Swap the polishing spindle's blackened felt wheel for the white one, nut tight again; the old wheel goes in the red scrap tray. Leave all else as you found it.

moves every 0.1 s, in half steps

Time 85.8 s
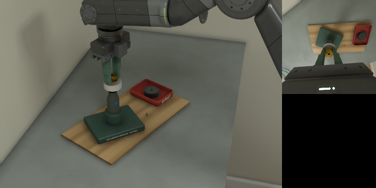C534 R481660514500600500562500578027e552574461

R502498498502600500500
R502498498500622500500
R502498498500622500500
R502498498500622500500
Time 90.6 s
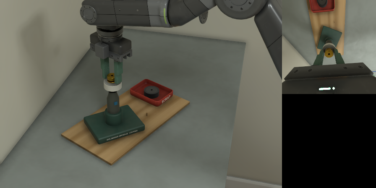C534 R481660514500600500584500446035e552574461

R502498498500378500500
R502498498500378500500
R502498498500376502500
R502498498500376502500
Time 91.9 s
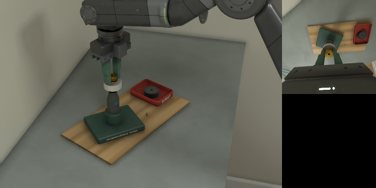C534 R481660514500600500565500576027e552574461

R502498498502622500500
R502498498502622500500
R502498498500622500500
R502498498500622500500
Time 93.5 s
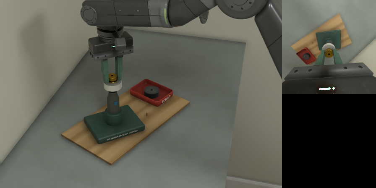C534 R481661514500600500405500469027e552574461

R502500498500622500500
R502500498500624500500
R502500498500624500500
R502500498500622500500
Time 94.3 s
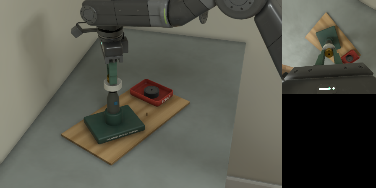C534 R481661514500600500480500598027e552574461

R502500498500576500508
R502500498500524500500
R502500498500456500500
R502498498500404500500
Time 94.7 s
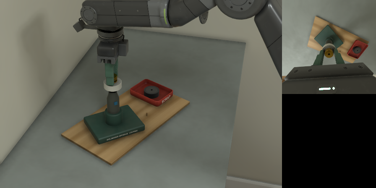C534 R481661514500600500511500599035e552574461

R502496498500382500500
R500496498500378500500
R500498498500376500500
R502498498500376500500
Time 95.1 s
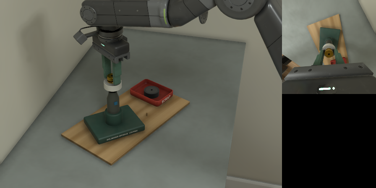C534 R481661514500600500431500572035e552574461

R502498498500378500500
R502498498500378500500
R500498498500378500500
R500498498500376500500
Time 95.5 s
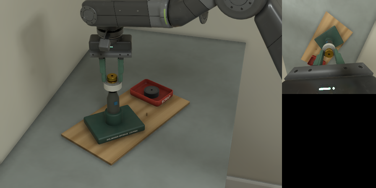C534 R481661514500600500400500491035e552574461

R502498498500376500500
R502498498500378500500
R502498498500378500500
R502498498500378500500
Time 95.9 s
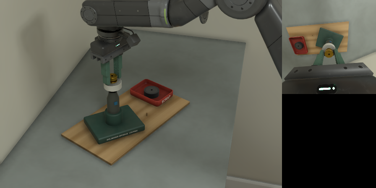C534 R481661514500600500445500416035e552574461

R502498498500376500500
R500498498500376500500
R500498498500378500500
R502498498500378500500
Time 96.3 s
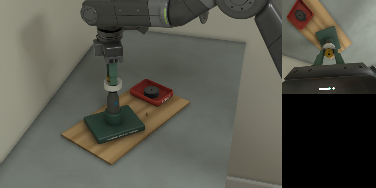C534 R481661514500600500532500405035e552574461

R502498498500378500500
R502498498500376500500
R502498498500376500500
R502498498500378500500
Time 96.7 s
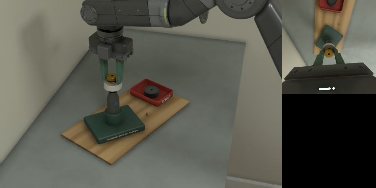C534 R481661514500600500594500466035e552574461

R502498498500378500500
R500498498500376500500
R500498498500376500500
R502498498500386500465
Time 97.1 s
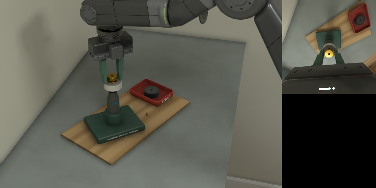C534 R481661514500600500585500553035e552574461

R502498498500426500500
R502498498500468502500
hold
hold
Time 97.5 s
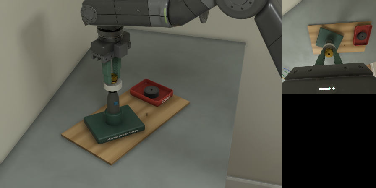C534 R481660514500600500562500578027e552574461

hold
hold
R502498498500550500500
R502498498500600500500
R502498498500622500500
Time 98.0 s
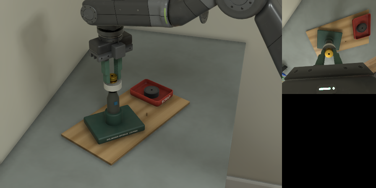C534 R481661514500600500585500552026e552574461

R502498498500622500500
R502498498500622500500
R502498498500622500500
R502498498500624500500
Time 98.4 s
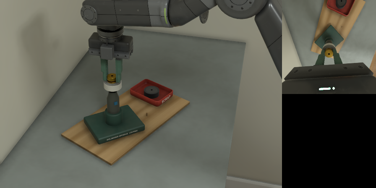C534 R481661514500600500597500477026e552574461

R502498498500624500500
R502498498500624500500
R502498498500622500500
R502498498500622500500
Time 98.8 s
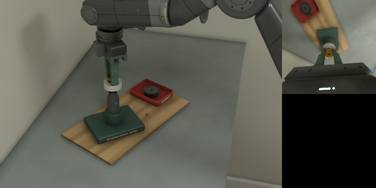C534 R481661514500600500532500405026e552574461

R502498498500624500500
R502498498500624500500
R502498498500622500500
R502498498500622500500
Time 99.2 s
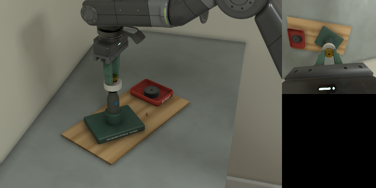C534 R481661514500600500446500416026e552574461

R502498498500624500500
R502498498500624500500
R502498498500622500500
R502498498500622500500
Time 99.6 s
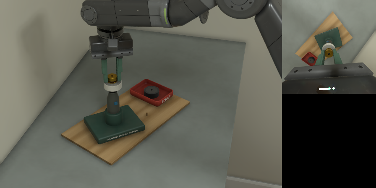C534 R481661514500600500400500490026e552574461

R502498498500624500500
R502500498500624500500
R502500498500622500500
R502500498500622500500
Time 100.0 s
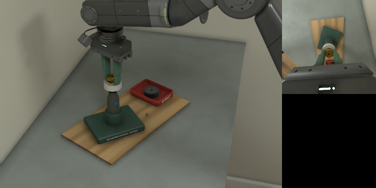C534 R481661514500600500431500572026e552574461

R502500498500624500500
R502500498500624500500
R502500498500616500510
R502500498500576500509
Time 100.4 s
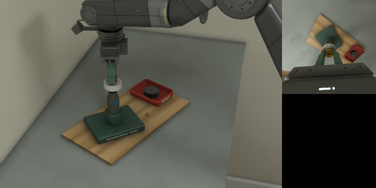C534 R481661514500600500512500599026e552574461

R502500498500524500500
R502498498500458500500
R502498498500406500500
R500498498500382500500
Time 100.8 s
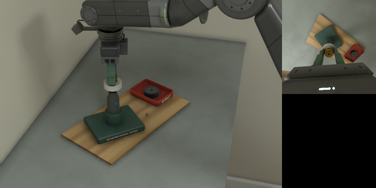C534 R481661514500600500491500600035e552574461

R500498498500378500500
R500498498500378500500
R502498498500378500500
R502498498500378500500
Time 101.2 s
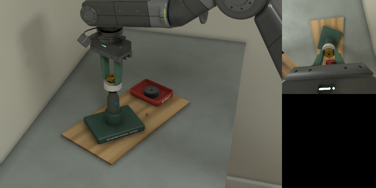C534 R481661514500600500417500556035e552574461

R502498498498378500500
R502498498498378500500
R502498498500378500500
R502498498500378500500
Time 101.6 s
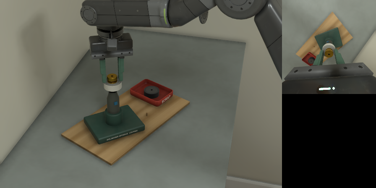C534 R481661514500600500405500470035e552574461

R500498498500378500500
R500500498500378500500
R502498498500378500500
R502498498500378500500
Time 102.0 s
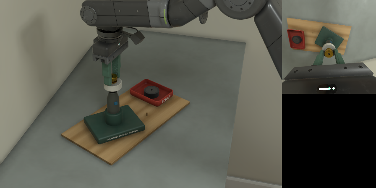C534 R481661514500600500464500407035e552574461

R502498498500378500500
R502498498500378500500
R502498498500386500465
R500498498500424500500
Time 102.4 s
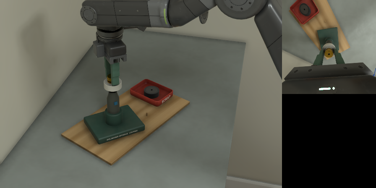C534 R481661514500600500548500412035e552574461

R500498498500468500500
hold
hold
hold
hold
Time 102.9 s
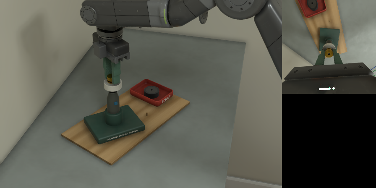C534 R481661514500600500560500420027e552574461

R502498498500550500500
R502498498500598500500
R502498498500620500500
R502498498500622500500
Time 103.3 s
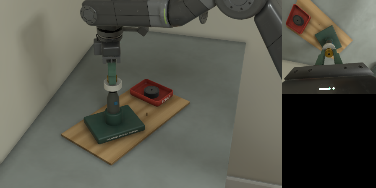C534 R481661514500600500496500400027e552574461

R502498498500622500500
R502498498500622500500
R502498498500622500500
R502498498500622500500
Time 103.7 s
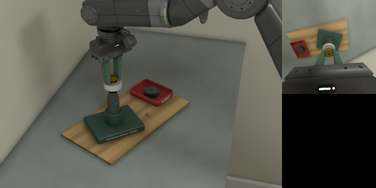C534 R481661514500600500420500440027e552574461

R502498498500622500500
R502498498500622500500
R502498498500622500500
R502498498500624498500
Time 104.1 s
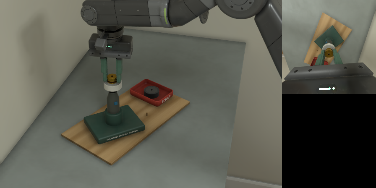C534 R481661514500600500403500525027e552574461

R502498498500624498500
R502498498500624500500
R502498498502626500500
R502498498502624500500
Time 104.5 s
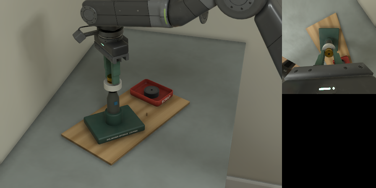C534 R481661514500600500458500591028e552574461

R500498498500624500500
R500498498500618500500
R502498498500574500500
R502498498500530500500
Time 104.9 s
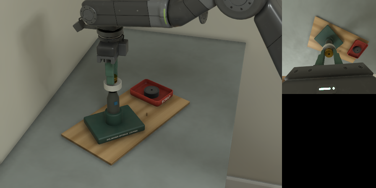C534 R481661514500600500521500598027e552574461

hold
hold
R502498498500502500519
hold
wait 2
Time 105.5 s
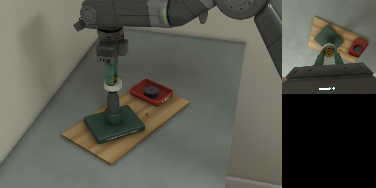C534 R481661514500600500524500597042e552574461

hold
hold
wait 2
R500470498502500500540
R503440496502498502540
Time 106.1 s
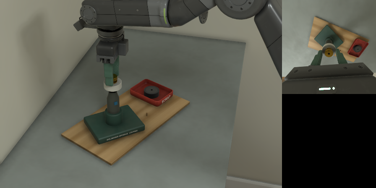C534 R481659514501600500524500597046e552574461

R516422489506494511540
R532426482512492521540
R544442472519490526530
R549462469523488529500
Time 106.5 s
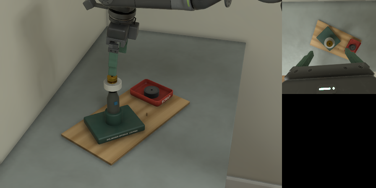C534 R487644511487599508519495598110e566561453

R547474468522488531500
R545476470521488529500
R538480475518490522500
R528486483513494517500
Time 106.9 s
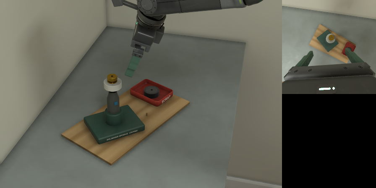C534 R495640505469593520513484598110e585550443

R514492491
hold
R500498498500500500500
hold
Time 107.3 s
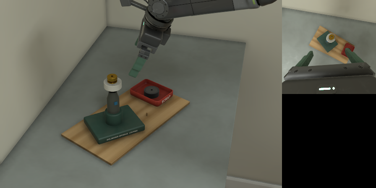C534 R497639504463590523513481597110e588549442

hold
hold
R502500500
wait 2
R502498498
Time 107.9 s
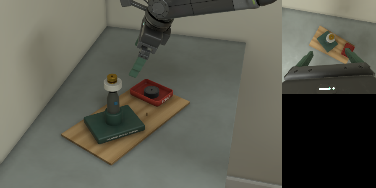C534 R497639504463590523513481597110e588549442

hold
hold
hold
hold
